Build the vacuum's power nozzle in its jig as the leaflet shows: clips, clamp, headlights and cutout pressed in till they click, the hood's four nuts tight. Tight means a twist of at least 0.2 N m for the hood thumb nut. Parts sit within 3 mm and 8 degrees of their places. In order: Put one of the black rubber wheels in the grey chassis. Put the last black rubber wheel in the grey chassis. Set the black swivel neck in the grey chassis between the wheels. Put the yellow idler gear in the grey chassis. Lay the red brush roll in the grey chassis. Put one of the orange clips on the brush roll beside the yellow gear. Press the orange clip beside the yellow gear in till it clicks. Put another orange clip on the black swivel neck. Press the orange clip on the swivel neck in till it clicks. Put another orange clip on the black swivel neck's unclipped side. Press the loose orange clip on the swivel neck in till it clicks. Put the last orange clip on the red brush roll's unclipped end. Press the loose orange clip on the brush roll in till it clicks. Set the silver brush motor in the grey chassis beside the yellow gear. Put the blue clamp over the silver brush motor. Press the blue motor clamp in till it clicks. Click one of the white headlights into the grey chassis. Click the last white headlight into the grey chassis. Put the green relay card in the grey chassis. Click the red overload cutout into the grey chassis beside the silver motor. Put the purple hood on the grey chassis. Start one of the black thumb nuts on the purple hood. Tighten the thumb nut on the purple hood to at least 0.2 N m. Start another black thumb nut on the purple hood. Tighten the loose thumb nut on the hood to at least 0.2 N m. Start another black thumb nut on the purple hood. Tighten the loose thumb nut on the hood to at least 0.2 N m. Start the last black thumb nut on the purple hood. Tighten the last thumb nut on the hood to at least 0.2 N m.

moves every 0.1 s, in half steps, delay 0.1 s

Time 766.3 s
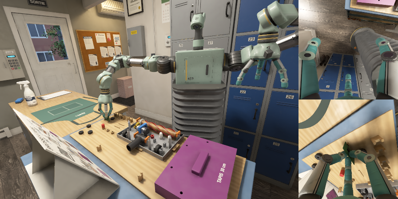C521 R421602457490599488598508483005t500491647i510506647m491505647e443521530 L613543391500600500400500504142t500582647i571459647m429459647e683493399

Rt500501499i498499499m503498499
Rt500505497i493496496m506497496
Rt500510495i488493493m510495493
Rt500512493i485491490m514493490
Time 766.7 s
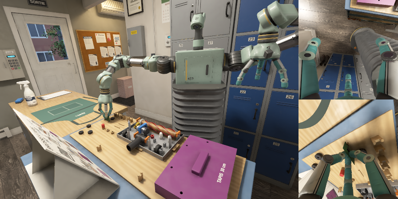C521 R421602457490599488598508483002t500492647i509506647m493504647e443521530 L613543391500600500400500504142t500582647i571459647m429459647e683493399

Rm513493491
Rt500511494
hold
hold
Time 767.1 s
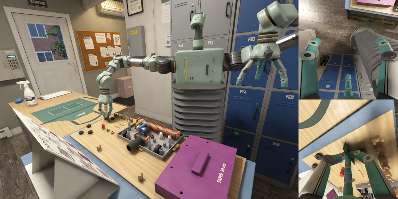C521 R421602457490599488598508483000t500493646i508505646m493503646e443521530 L613543391500600500400500504142t500582647i571459647m429459647e683493399

R504490503
R504480503
R504454503
R508428498e504496509
R524404481
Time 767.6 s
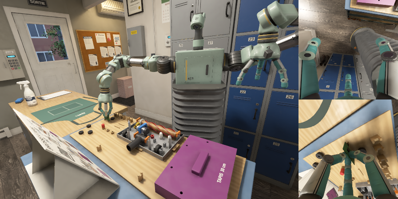C521 R421600458490599488598508483000t500493646i508505646m493503646e443521530 L613543391500600500400500504142t500582647i571459647m429459647e683493399

R548394461499500498500
R576412436498500496500
R597438417498500496500
R614468405498500496500
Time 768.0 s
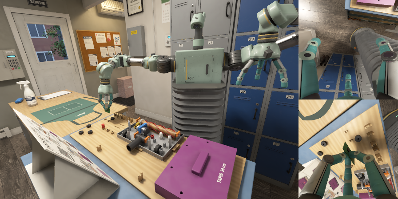C521 R427584452490599487598507483000t500493646i508505646m493503646e443520529 L614543391500600500400500504142t500582647i571459647m429459647e683493399

R620486399496500497500
R622494398496500497500
R622496398496500497500
R620496399498500496500
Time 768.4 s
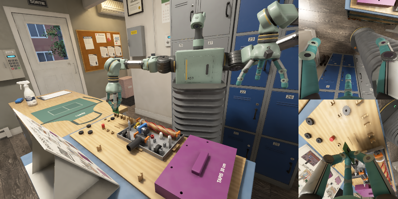C521 R447580435492599486598505483000t500493646i508505646m493503646e437526513 L613543390500600500400500504142t500582647i571459647m429459647e683493399

R620498399497500495500e492550337
R622498398e504542331
R623498400496500497500
R623496400496500497500
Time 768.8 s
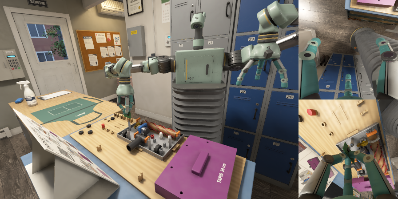C521 R466581418495599485598503483000t500493646i508505646m493503646e434535486 L613543391500600500400500504142t500582647i571459647m429459647e683493399

R621496401496500495500
R620500399
R618508400496500497500
R611528408496500497500
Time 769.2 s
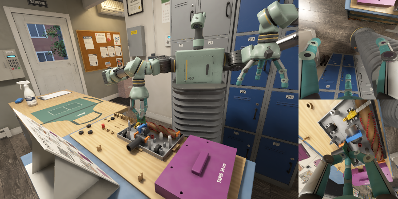C521 R487580401496598483598501483000t500493646i508505646m493503646e440539459 L614543390500600500400500504142t500582647i571459647m429459647e683493399

R597546421
R566564448
R536566474
R510550493
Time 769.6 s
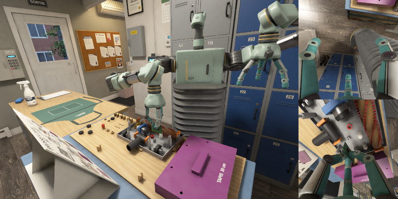C521 R504587386497598482598500483000t500493646i508505646m493503646e452545439 L614543390500600500400500504142t500582647i571459647m429459647e683493399

hold
R499506503
R501498502499500498500
hold
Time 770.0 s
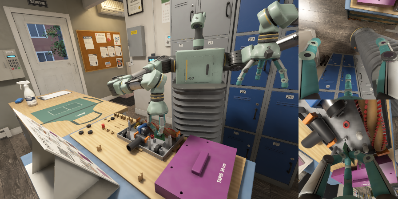C521 R505594385497598482598499483000t500493646i508505646m493503646e453549439 L614543391500600500400500504142t500582647i571459647m429459647e683493399

hold
R499498503
R497500504504498494500
R495502503505496488500
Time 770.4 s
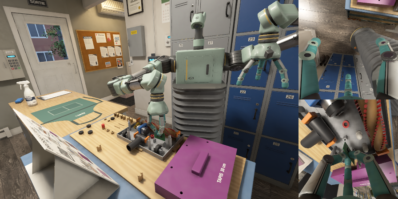C521 R505594385498598482598499483000t500493646i508505646m493503646e453550439 L614543390500600500400500504142t500582647i571459647m429459647e683493399

R495506503
R496508502
R499508503501500497500
R499506503
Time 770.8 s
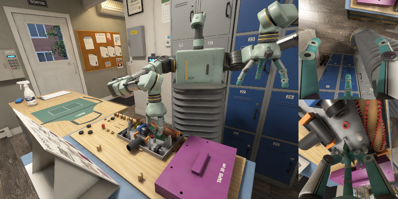C521 R505595385503599484599494484000t500493646i508505646m493503646e452551441 L614543391500600500400500504142t500582647i571459647m429459647e683493399

R498504505
R498502505501500502500
R501502502505500506500
R504502500508500512500
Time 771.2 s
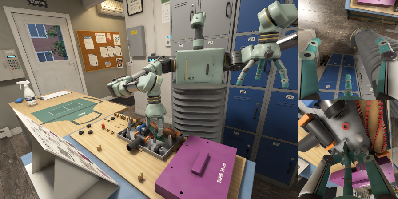C521 R504596385504599484598494484000t500493646i508505646m493503646e452552442 L614543390500600500400500504142t500582647i571459647m429459647e683493399

R505506497511500513500
R505508497508500512500
R504510500
R503510501502500504500
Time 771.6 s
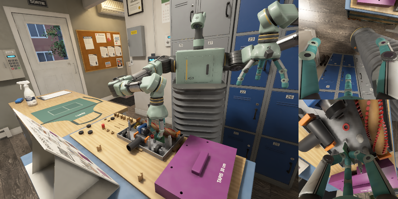C521 R505598385498599490599501484000t500493646i508505646m493503646e454550437 L614543390500600500400500504142t500582647i571459647m429459647e683493399

R501512502
R501512502
R501512502
R501510502
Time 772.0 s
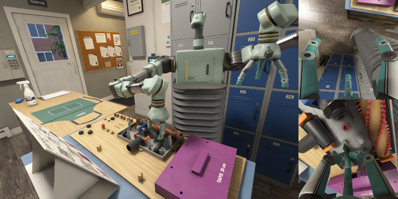C521 R505600385496599491599502484000t500493646i508505646m493503646e455551436 L614543391500600500400500504142t500582647i571459647m429459647e683493399

R501508502
hold
hold
hold
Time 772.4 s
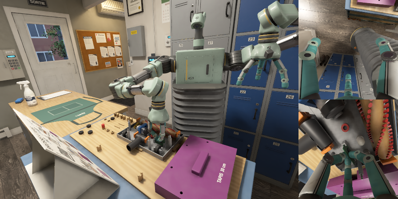C521 R505602385496599490599502484000t500493646i508505646m493503646e455552437 L614543390500600500400500504142t500582647i571459647m429459647e683493399

hold
hold
R499498503
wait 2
Rt500505497i493496496m507497496
R499496503t500499500i499500500m501500500
Rt500498500i501501500m499501500
R499490503t500497500i502501500m497501500
R497464504t500497500i503502500m496502500
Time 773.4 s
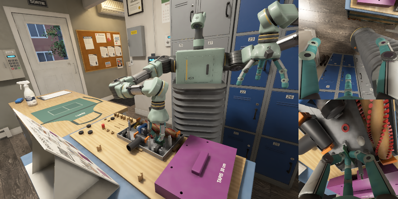C521 R505602385496599490599502484002t500492646i509506647m493503647e455552437 L614543390500600500400500504142t500582647i571459647m429459647e683493399

R489436510500498500500t500501500i500500499m500500499
R458424527502492499500t500492500i507503500m493504500
R421432547504484500500t500489500i507504500m491506500
R386454567504478500500i507504500
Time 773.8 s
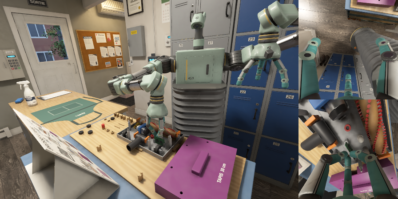C521 R503594386496599490599502485007t500490646i511507646m490505646e453547438 L614543390500600500400500504142t500582647i571459647m429459647e683493399

R368474576504476498500
R361490581505476497500i502501500
R361496579505476497500
R361498581506476499500
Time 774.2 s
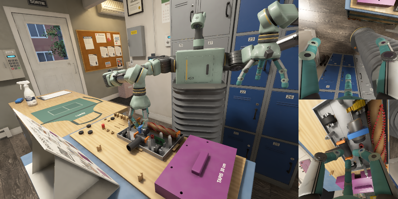C521 R483588398498600493600502498026t500479646i518511646m482510646e441540457 L614543391500600500400500504142t500582647i571459647m429459647e683493399

R363498580504474500500
R363498580504474500500
R363498580504474500500
R361498581505476502500
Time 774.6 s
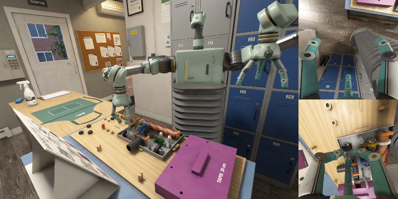C521 R459588411500600495599501513027t500479646i518511646m481510646e435536479 L614543391500600500400500504142t500582647i571459647m429459647e683493399

R363498580505476502500
R369508577505476502500
R380520569504478500500
R412540552503482501500
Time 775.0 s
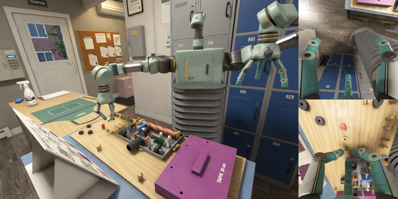C521 R436589424500600498596500527027t500479646i518511646m481510646e434532496 L613543391500600500400500504142t500582647i571459647m429459647e683493399

R445550533501488502500
R477542516
R495522507501498502500
hold
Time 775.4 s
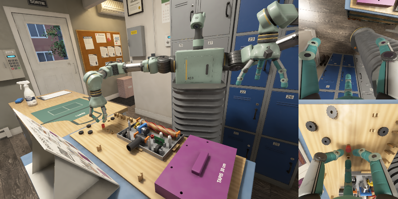C521 R423596431501600500594500535027t500479646i518511646m481510646e434532501 L613543391500600500400500504142t500582647i571459647m429459647e683493399

hold
R503496501
R503498501
R504510500
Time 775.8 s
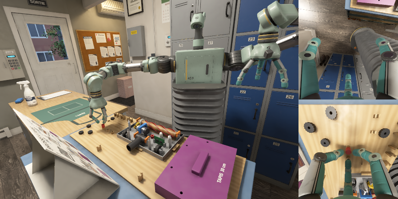C521 R423597431500600500594500535027t500479646i518511646m481510646e434532501 L614543391500600500400500504142t500582647i571459647m429459647e683493399

R506522499
R506532499
R503534501
R501526502
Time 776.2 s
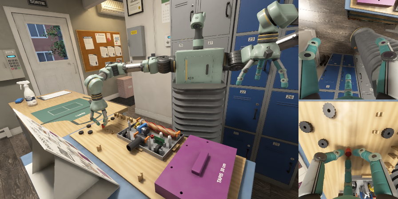C521 R424602431500600500594500535027t500479646i518511646m481510646e434533500 L613543391500600500400500504142t500582647i571459647m429459647e683493399

R502518504
hold
hold
R503498501
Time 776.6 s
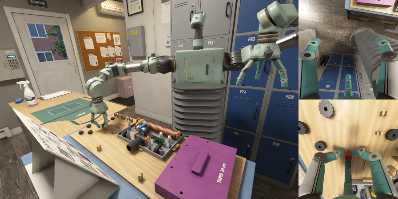C521 R424605431500600500594500535027t500479646i518511646m481510646e434534500 L613543391500600500400500504142t500582647i571459647m429459647e683493399

Rt500504500i497498500m503499500
Rt500505500i496498500m504498500
Ri496497500
Rt500505500i496497500m504498500
Rt500505500i496497500m504498500
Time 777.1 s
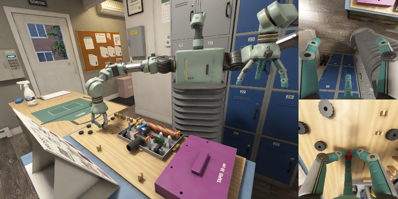C521 R424605431500600500594500535019t500483646i515509646m485509646e434534500 L613543391500600500400500504142t500582647i571459647m429459647e683493399

Rt500505500i496498500m504498500
Rt500501499i499499499m501500499
Rt500506497i492495496m507496496
Rt500511494i486491491m513492492
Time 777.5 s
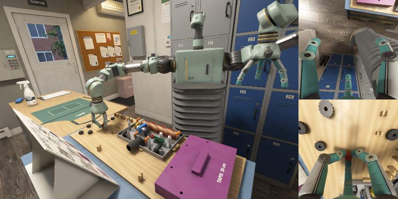C521 R424605431500600500594500535015t500485647i514508647m486508647e434534500 L613543391500600500400500504142t500582647i571459647m429459647e683493399

Rt500514492i482489488m517490489
Rm516490490
Rt500513493i483490489
Ri483490490m516491491
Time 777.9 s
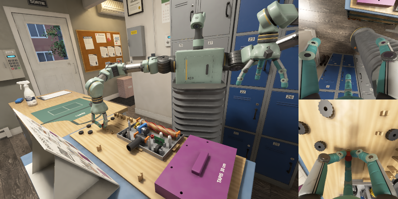C521 R424605431500600500594500535012t500486646i512507646m487507645e434534500 L613543391500600500400500504142t500582647i571459647m429459647e683493399

hold
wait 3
R504494500t500509496i488493493m511494494
hold
hold
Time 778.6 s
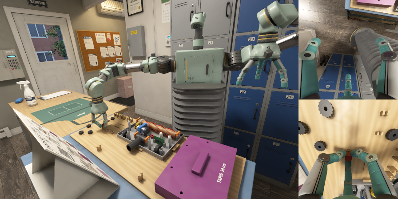C521 R424605431500600500594500535013t500486646i513507646m487507646e434534500 L613543391500600500400500504142t500582647i571459647m429459647e683493399

hold
R503490501
R504478503
R505452502
R514426497
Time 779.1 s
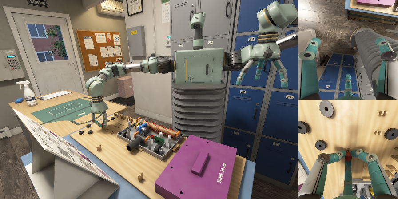C521 R424603431500600500594500535013t500486646i513507646m487507646e434533500 L613543391500600500400500504142t500582647i571459647m429459647e683493399

R545412483
R584416466
R620438450499500498500t500510495i487492493
R640462441t500512494i485491491m513493493
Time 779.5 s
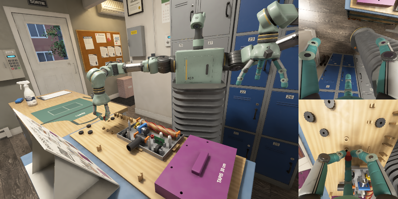C521 R432590428500600500594500535013t500486646i513507646m487507646e434532499 L614543391500600500400500504142t500582647i571459647m429459647e683493399

R650482438t500513493i484490490m515492491e499510411
R652492437499500498500t500514493i483490489e505518400
R653496439m515491491e510518388
R654498438498500496500
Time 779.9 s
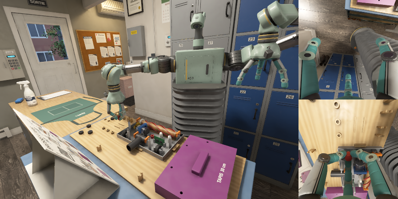C521 R457587417501600499594500535012t500487646i513507646m488507645e434534486 L613543390500600500400500504142t500582647i571459647m429459647e683493399

R654500436
R652502437
R645518441498500496500
R630536448
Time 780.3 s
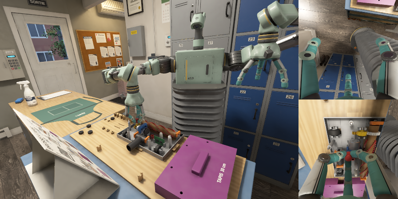C521 R482588406502600499594499535012t500487646i512507646m488507646e438538465 L614543391500600500400500504142t500582647i571459647m429459647e683493399

R593558463
R555566480
R520552495
hold
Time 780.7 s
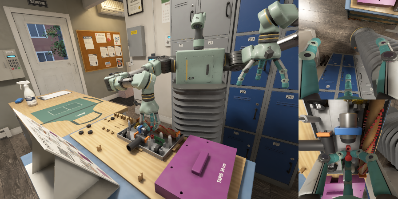C521 R498597399503600499594498535012t500487646i512507646m488507646e445545449 L614543390500600500400500504142t500582647i571459647m429459647e683493399

hold
hold
hold
R502498499
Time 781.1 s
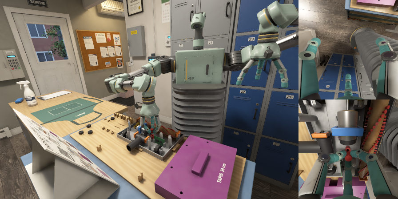C521 R498599400503600498594498535012t500487646i512507646m488507646e446548449 L614543391500600500400500504142t500582647i571459647m429459647e683493399

R500500500504500503500
R500502500508500507500
R500506500
R503508501
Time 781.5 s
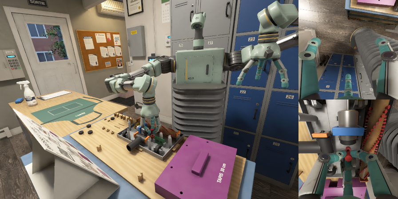C521 R497600399501600501594499535012t500487646i512507646m488507646e446547448 L614543391500600500400500504142t500582647i571459647m429459647e683493399

R503510501
R501510502
R499510503
R499510503
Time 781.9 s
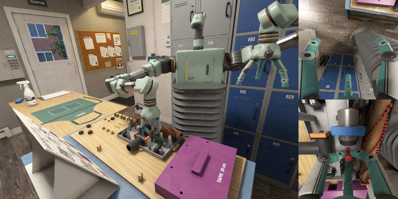C521 R498602399500600502594499535012t500487646i512507646m488507645e447548447 L614543391500600500400500504142t500582647i571459647m429459647e683493399

R499514503
R499516503
R499520503
R499524503i484489490m515493492
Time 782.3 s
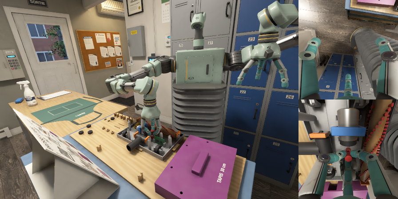C521 R498602399500600501594500535012t500487646i513507645m488507645e447548447 L614543391500600500400500504142t500582647i571459647m429459647e683493399

R499526503i483490490m515491491
R499498503
hold
hold
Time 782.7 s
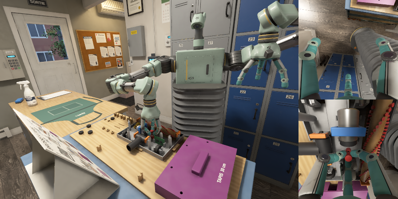C521 R497602399500600501594500535012t500486646i513507645m488507644e447548447 L614543391500600500400500504142t500582647i571459647m429459647e683493399

R501500502
hold
hold
R502496504
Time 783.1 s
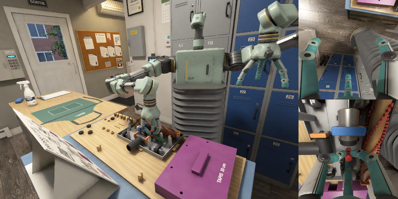C521 R498602399500600502594499535012t500487646i513507646m488507645e447548447 L614543391500600500400500504142t500582647i571459647m429459647e683493399

R501492502
R501488502
R499484503501500502500t500509496i488493494m511494495
R500488504501500506500
